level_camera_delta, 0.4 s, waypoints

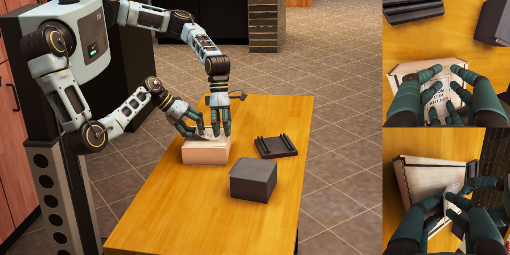R -26 706 1419, 70 71 -10, 70 -71 -10, 0, tips 18 -7 132, 19 5 129, -19 6 130, -19 -7 131. L 48 703 1395, 0 93 -38, -18 -37 -91, 14, tips 18 15 131, 19 -15 131, -19 -15 131, -19 15 131. Base. Camera 791, -3 44 90, 100 8 0

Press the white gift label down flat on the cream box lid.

R499500500500500498500t500504498i500494497m500496498r500506498 L500506500500500500501t500500500i500499500m500500500r500500500 B500500500
